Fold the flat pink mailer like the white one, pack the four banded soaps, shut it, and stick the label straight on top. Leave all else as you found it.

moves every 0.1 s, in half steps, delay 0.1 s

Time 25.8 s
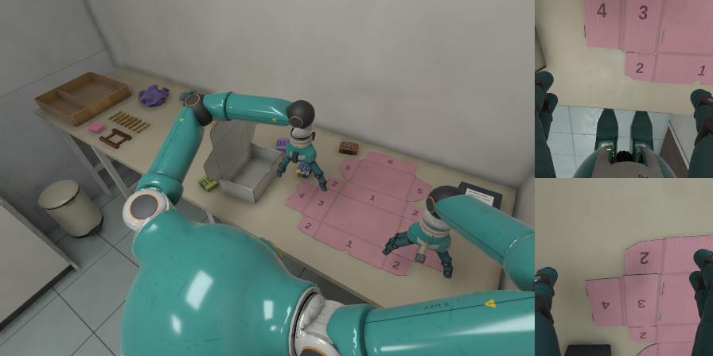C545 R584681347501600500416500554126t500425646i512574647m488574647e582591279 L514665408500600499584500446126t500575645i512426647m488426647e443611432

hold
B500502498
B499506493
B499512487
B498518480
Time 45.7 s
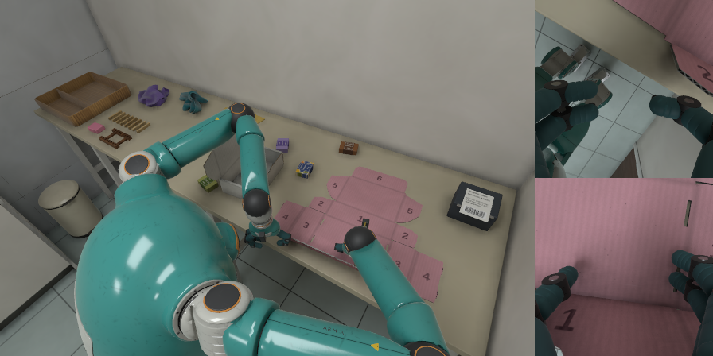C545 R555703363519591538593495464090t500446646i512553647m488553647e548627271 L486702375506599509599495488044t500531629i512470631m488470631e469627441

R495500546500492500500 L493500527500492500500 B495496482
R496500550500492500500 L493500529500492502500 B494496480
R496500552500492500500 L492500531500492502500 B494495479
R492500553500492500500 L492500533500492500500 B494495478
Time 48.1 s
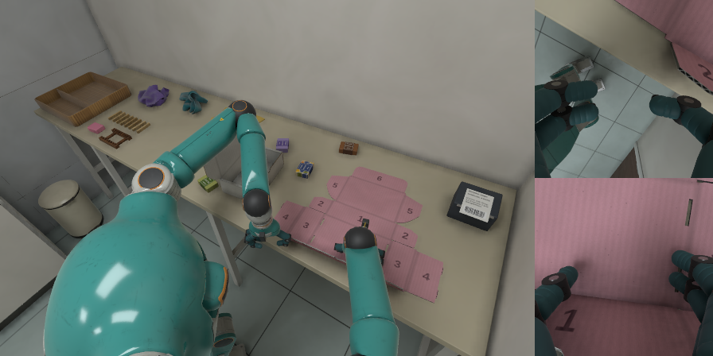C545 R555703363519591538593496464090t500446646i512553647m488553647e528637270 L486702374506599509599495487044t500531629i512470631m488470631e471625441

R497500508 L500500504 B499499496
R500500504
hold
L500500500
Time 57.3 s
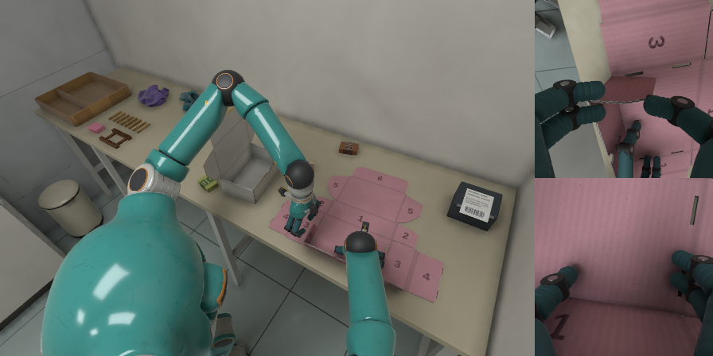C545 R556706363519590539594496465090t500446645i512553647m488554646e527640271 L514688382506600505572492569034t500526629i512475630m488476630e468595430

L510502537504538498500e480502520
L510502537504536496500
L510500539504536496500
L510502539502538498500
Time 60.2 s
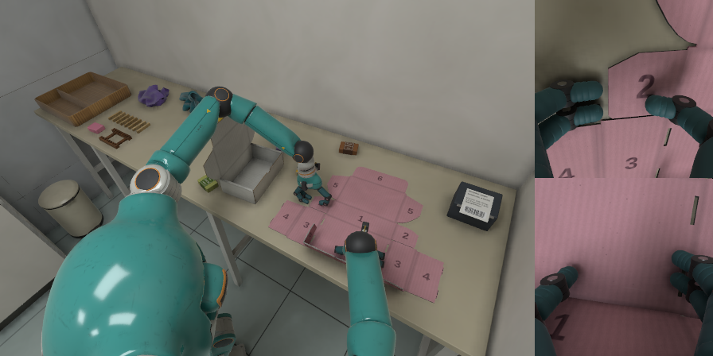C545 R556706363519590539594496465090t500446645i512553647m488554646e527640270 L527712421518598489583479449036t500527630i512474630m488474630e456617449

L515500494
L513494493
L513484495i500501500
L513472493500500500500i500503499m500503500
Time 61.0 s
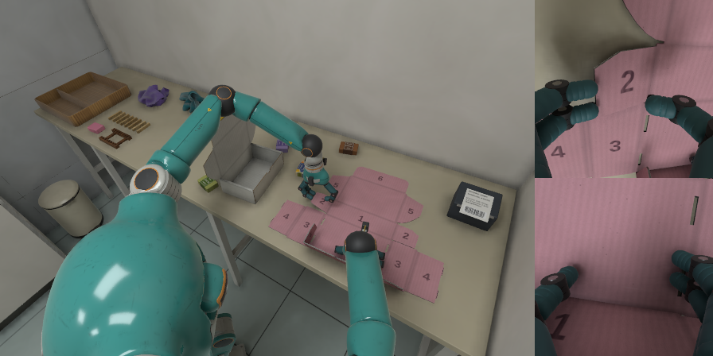C545 R556706363519590539593495465090t500446646i512553647m488553647e527640270 L531703419513599492584485449040t500527630i512470632m488470632e459614447

L536472480510500515500i500507498m500507498e553488458
L534480480510500515500i500507498m500507498
L526490485m500506499
Rt500502500
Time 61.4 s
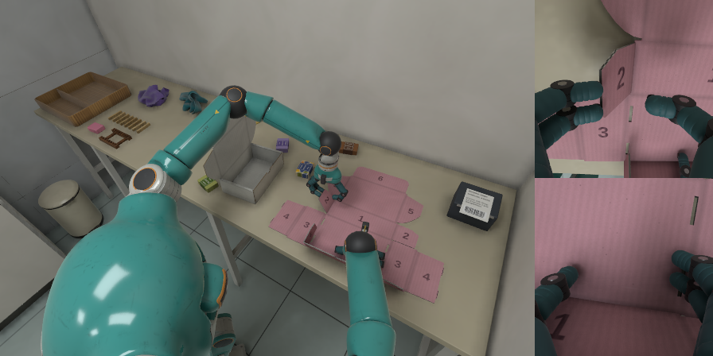C545 R556706363519590539593495465090t500446646i512553647m488553646e527640270 L537697416502600499585498448035t500527630i512475630m488475630e469611438

hold
hold
L474510515491500489500i500500501m500500501
L446518532485500476500i500499501
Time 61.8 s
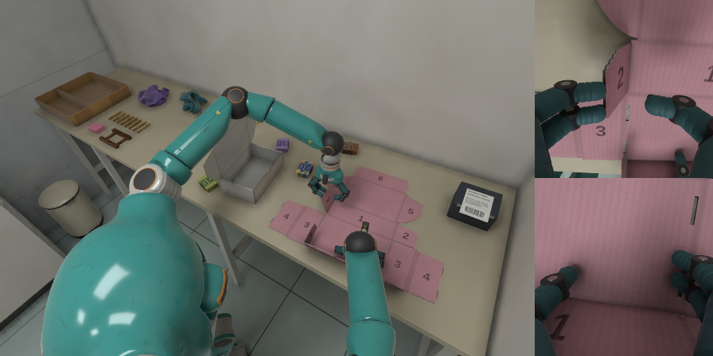C545 R556706363519590539593495465090t500446645i512553647m488553646e527640271 L537697416503600499585497448033t500527630i512477629m488477629e470611437

L439540537487500476500i500497501m500498501
L455558527490500483500m500497501
Rt500502501 L485560508
Rm500493502 L511548495
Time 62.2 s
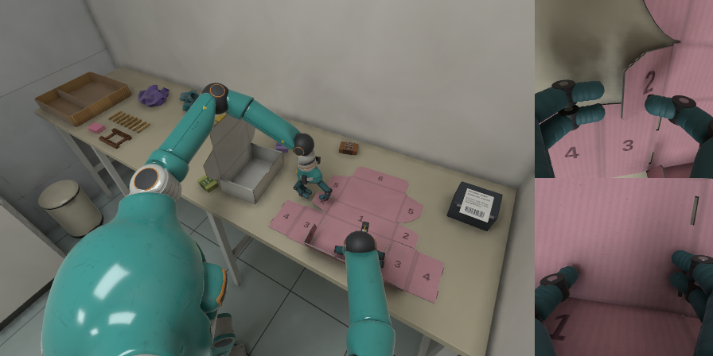C545 R556706363519590539593495465090t500446645i512553647m488554646e527640270 L526706422518598489584479449035t500527630i512475630m488475630e454614450

L530526485500500500500i500499500
L536502482e532498482
L536474482502500498500
L534456482504500498500
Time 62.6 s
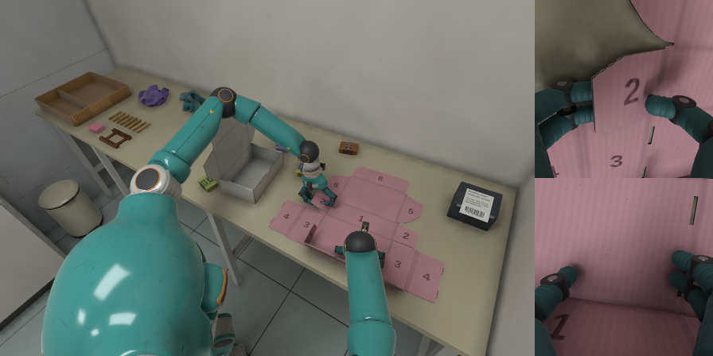C545 R556706363519590539593495465090t500446645i512553647m488553647e527640270 L532709419518598489583479449036t500527630i512474630m488474631e459616447

L541456478506498499500
Rm500494501 L547466475510498501500
L556480470512498503500
L560494469513498508500
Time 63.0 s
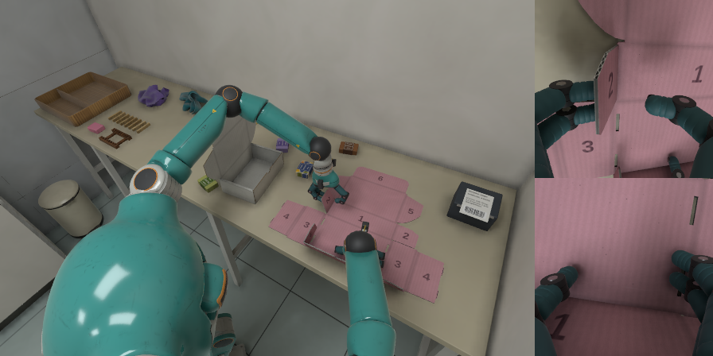C545 R556706363519590539593495465090t500446645i512553647m488553647e527640270 L539701414519598494584481449036t500527630i512474630m488474631e465612442

L558512470513498510500
L554528472513500512500m500501499
L543540479513500513500
L532542483512500515500
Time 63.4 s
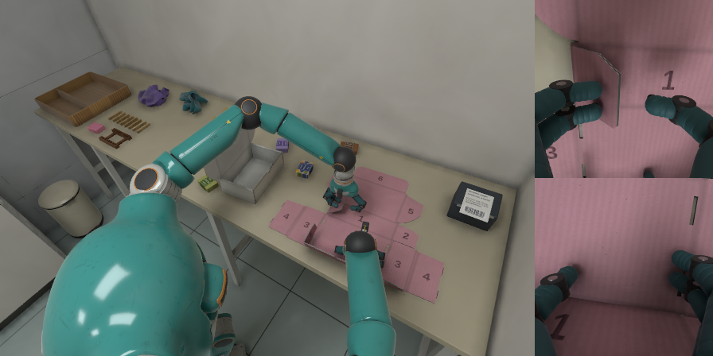C545 R556706363519590539593495465090t500446646i512553647m488553647e527640271 L552704407511599505585493448037t500527630i512474630m488473631e479615429

L523538489508500515500
L515532492507500511500m500501500
L506520499
Rm500494501 L504510500502500502500
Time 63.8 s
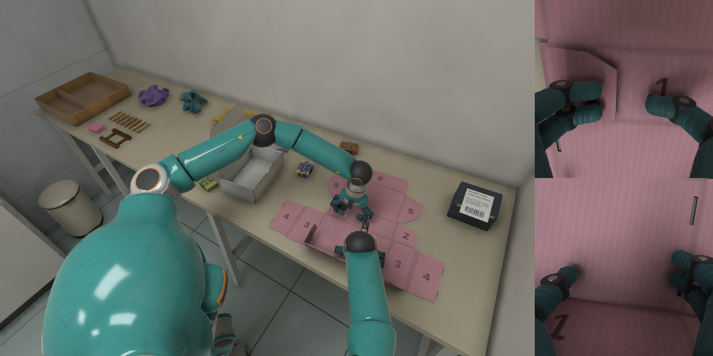C545 R556706363519590539593495465090t500446646i512553647m488553647e527640270 L555711404501599511585505448037t500527630i512474630m488473629e488623418

hold
Rm500494500
Lm500502502
hold
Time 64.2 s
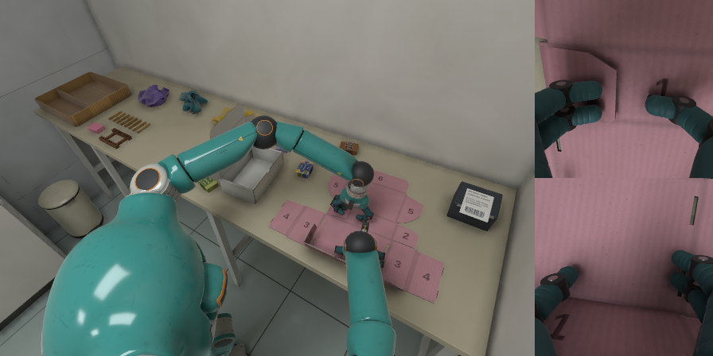C545 R556706363519590539593495465090t500446646i512553647m488553646e527640270 L555711404500599512585506448037t500527630i512474630m488473629e489624417

hold
R503500506t500509500i500493499m500489500 L491482509493500489500t500507502i500491504m500492507
R509470513t500512496i500489497m500486495 L476456517488500481500t500511507i500491506m500490509
R509430511i500488495m500486494 L463436526486500478500i500491506m500489508e429432573
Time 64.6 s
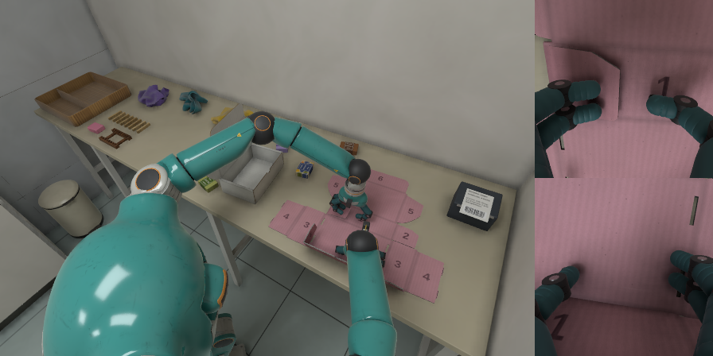C545 R556705364518591538594496465081t500450646i512550646m488548646e527640271 L554708405505599509585500448043t500531631i512470633m488470634e487622420

R503406494t500506495i500487487m500486485 L453432521486500482500i500494505m500489507
R505412472498506502500t500505493i500487486m500490488 L461428508491504489500m500496502
R513434455493516507500t500510489i500494492m500497493 L476434495497510494500m500500499
R521464442491524511500t500509490i500497496m500499498 L490458481504520496500m500503498
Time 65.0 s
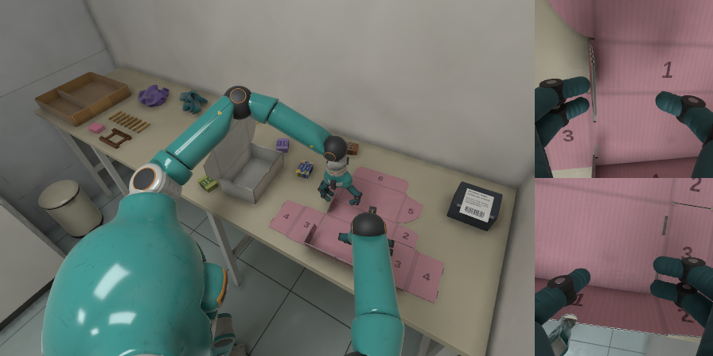C545 R557687361519591537593496462053t500461638i512532633m488531632e527630269 L546692409517599501583486446060t500538637i512462639m488460641e472609434

R522496434488530513500t500507498m500499499 L493488469512528497500
R522510430488532515500t500505504i500494498m500493497 L498504462515532496500t500501501
R524508430488532515500t500496503i500499499m500499499 L500506462515534494500
R526510430488532515500t500499497i500499499m500500501 L498508464515534496500
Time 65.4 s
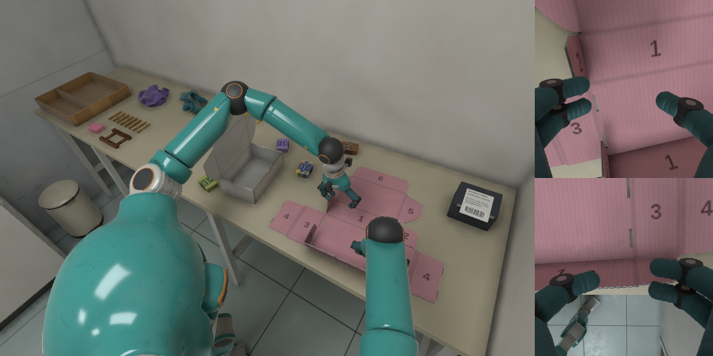C545 R562684346516595526582502443041t500470634i512528631m488528630e526626263 L545689402521598505569488429060t500539637i512462639m488462639e471605434

R526510430486532515500t500503495i500497499m500498500 L498510464517534496500
R524510430486532515500t500501496i500501500m500501501 L498510464517534496500e514490479
R524514430488532515500 L498510464515534496500e514492479
R528534431490526513500 L498510464515534496500e512492481
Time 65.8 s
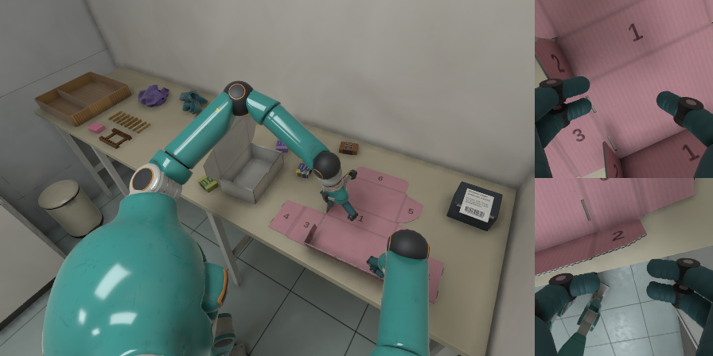C545 R567686331510599514565504424041t500470630i512528630m488528630e526626258 L544690394527596510548496413060t500539638i512462639m488462639e473603430

R533554439493518509500 L498514464515532496500
R530570469495510506500m500501500 L496530463513530495500
R522572498 L496546463511528495500
R511548509 L493562473506516497500
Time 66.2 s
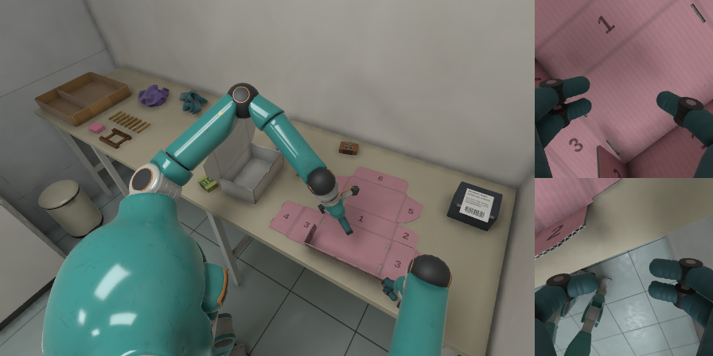C545 R573698320505599509555505417044t500469630i512529630m488529631e526631255 L544695386534593513526504403060t500539638i512462639m488462639e477603425

L492568483502506500500
R500502500 L495544491
L498516498500500500500
hold
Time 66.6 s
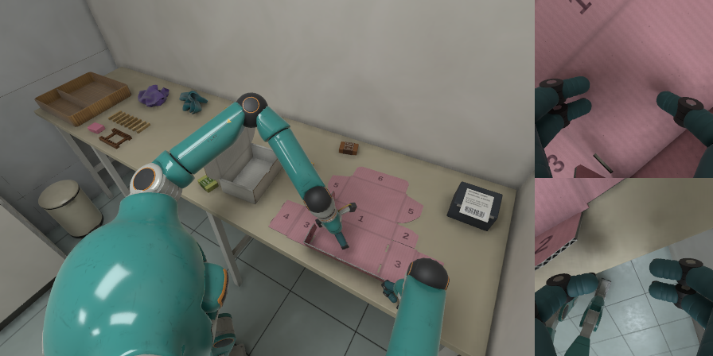C545 R574702321505599509556505417044t500469630i512529630m488530631e526634258 L543705383535593513521506402060t500539638i512462639m488462639e482609423

hold
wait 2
R500500498 L500500498
R501500494 L501500494 B501500502
R499502488500502500500 L501500490500502500500 B501501504
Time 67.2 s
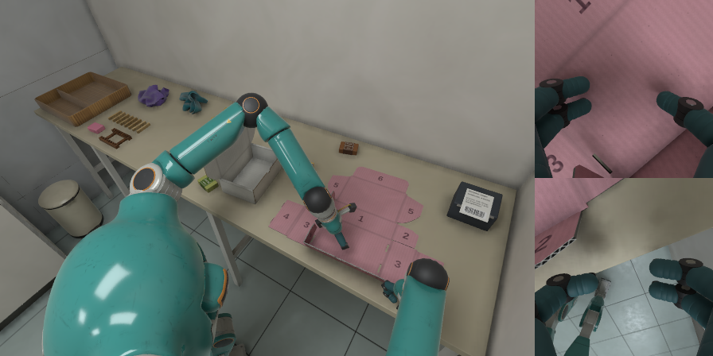C545 R574702321505599509556505417044t500469630i512529630m488530631e526634258 L542706383535593513521505402060t500539638i512462639m488462639e482609423

R498502484500504500500 L504502486 B502501506
R496500479 L504502482500502500500e510496483 B502502508
R495500473500504500500 L504500478500504500500 B503502510
R494500467500506500500 L505500474500506500500 B504502512
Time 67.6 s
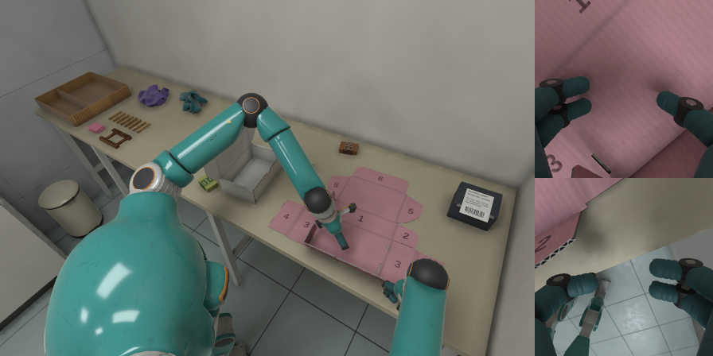C545 R574702321505599509556505417044t500469630i512529630m488530631e528634257 L542706383535593513521506402060t500539638i512462639m488462639e482609422

R494500463500506500500e494488465 L508500469500506500500 B504503513
R495502459500506500500 L508502465500506500500 B504503515
R493500457500506500500 L506500462500506500500 B505503516
R491500451500506500500 L506500460500508500500 B506504518
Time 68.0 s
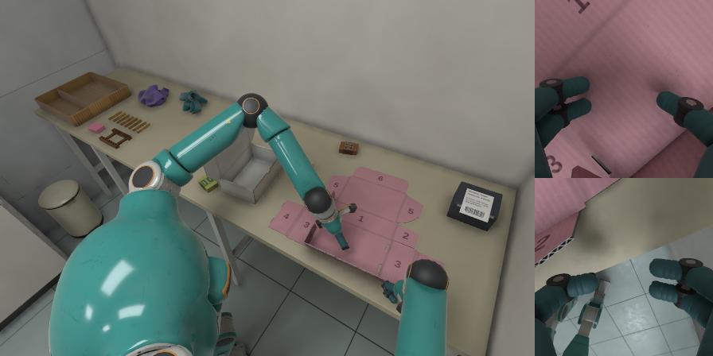C545 R574702321506599509555504417044t500469630i512529630m488530631e530632255 L543706383535593513521506402060t500539638i512462639m488462639e482609422

R494500447500508500500 L509500457500508500500 B506504519
R492500447500508500500 L507502455500508500500 B506504520
R490500443500508500500 L508500451500508500500 B506504521
R489500438500508502500 L508500449500508500500 B506505522
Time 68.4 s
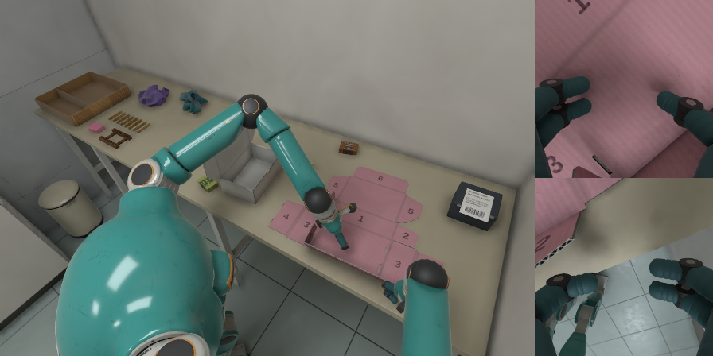C545 R574702321506599509555504417044t500469630i512529630m488530631e534630253 L543706383535593513521506402060t500539638i512462639m488462639e482610423

R489500438500508502500 L508500449500510500500e518498466 B507505523
R489500436500510500500 L510500447500510500500 B507505524
R491500435500510500500 L512500445500510500500 B507505524
R489500434500510500500 L508500445500510500500 B507505524
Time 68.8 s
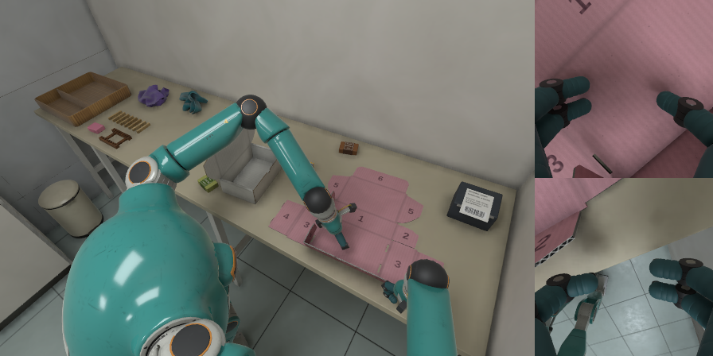C545 R574702321506599509555505417044t500469630i512529630m488530631e536629252 L543706383535593513521506402060t500539638i512462639m488462639e481610423

R489500436500510500500 L508500447500510500500 B507505524
R489500436500510500500 L508500447500508500500 B507505523
R489500438500508502500 L510500447500508500500 B507505523
R489500438498508502500 L510500449500510500500 B507504523
